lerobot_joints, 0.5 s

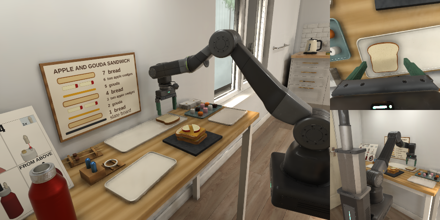R joints 10 54 47 1 81 12, 698 -172 918, -3 2 -100, 37 93 1, 107. Torso joints 390. Base. Camera 247 775 1294, 42 -85 -34, -91 -42 -7
{"j1.pos": 9.6, "j2.pos": 54.2, "j3.pos": 47.0, "j4.pos": 0.7, "j5.pos": 80.6, "j6.pos": 11.7, "grip.pos": 98, "t1.pos": 390.4, "forward.pos": 0.0, "left.pos": 0.0, "turn_left.pos": 0.0}

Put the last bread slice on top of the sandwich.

{"j1.pos": 9.7, "j2.pos": 54.9, "j3.pos": 47.8, "j4.pos": 0.3, "j5.pos": 78.3, "j6.pos": 10.8, "grip.pos": 98, "t1.pos": 390.3, "forward.pos": 0.0, "left.pos": 0.1, "turn_left.pos": 0.0}
